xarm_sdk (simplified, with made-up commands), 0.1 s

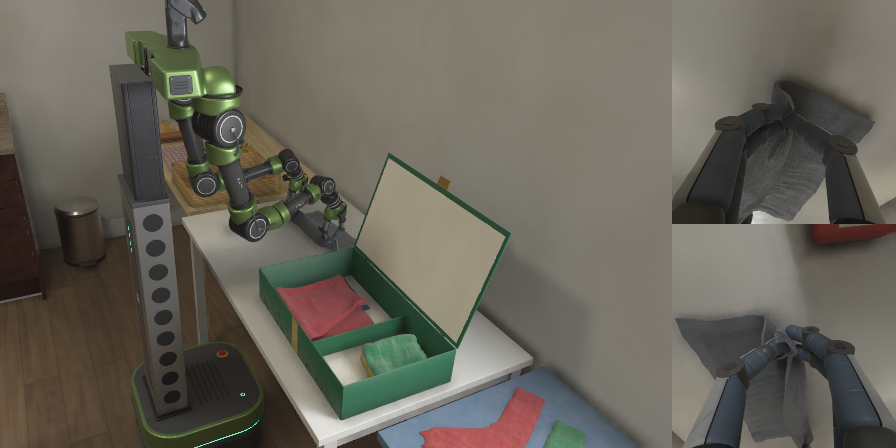R 549 -79 63, -10 -1 -100, -100 0 10, 1, tips 0 -5 145, 12 10 148, -12 16 144. L 525 214 62, -10 -1 -100, 94 34 -10, 0, tips 0 9 145, 12 -6 146, -12 -6 146. Base. Camera -389 -1829 1185, 42 77 -47, 89 -46 5
right.set_servo_cartesian([548.9, -78.9, 63.1, 174.4, -0.4, -90.0])
right.set_gripper_position(5)
right.move_thumb(0.0, -5.1, 145.1)
right.move_index(11.5, 10.0, 147.9)
right.move_middle(-11.5, 15.6, 144.2)
left.set_servo_cartesian([525.2, 214.0, 62.0, -174.5, -1.4, 109.9])
left.set_gripper_position(0)
left.move_thumb(0.0, 8.6, 144.6)
left.move_index(11.5, -5.9, 146.0)
left.move_middle(-11.5, -6.2, 146.1)
base.move(0.0, 0.0, 0.0)

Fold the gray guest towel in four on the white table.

right.set_servo_cartesian([565.5, -78.5, 58.4, 171.8, -0.8, -90.0])
right.set_gripper_position(0)
right.move_thumb(0.0, 24.4, 125.9)
right.move_index(11.5, -17.5, 133.5)
right.move_middle(-11.5, -0.8, 137.4)
left.set_servo_cartesian([541.8, 214.3, 62.3, -171.9, -1.9, 109.3])
left.move_thumb(0.0, -19.3, 127.6)
left.move_index(11.5, 16.1, 134.0)
left.move_middle(-11.5, 16.8, 133.7)
